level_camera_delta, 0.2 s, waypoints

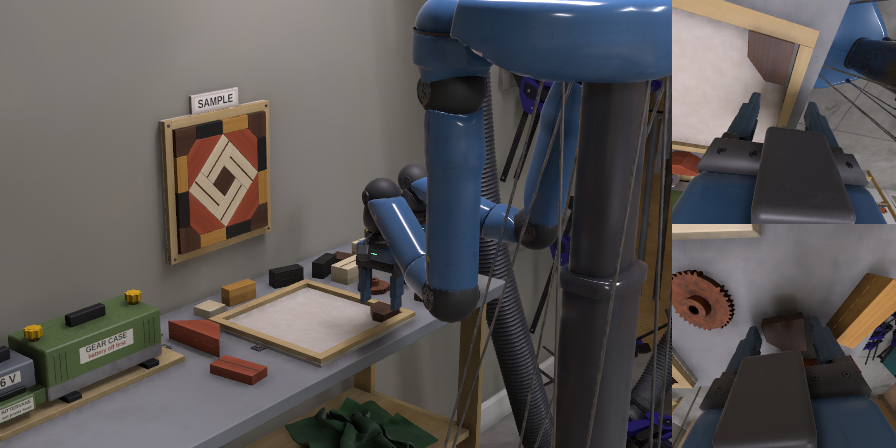R 180 826 2265, 0 100 0, 47 0 88, 71. L 94 781 1967, 1 100 1, 80 0 -59, 64. Base. Camera 852, 0 30 95, 100 0 0

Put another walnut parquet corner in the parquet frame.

R500500500500500499460 L500500500 B500500500
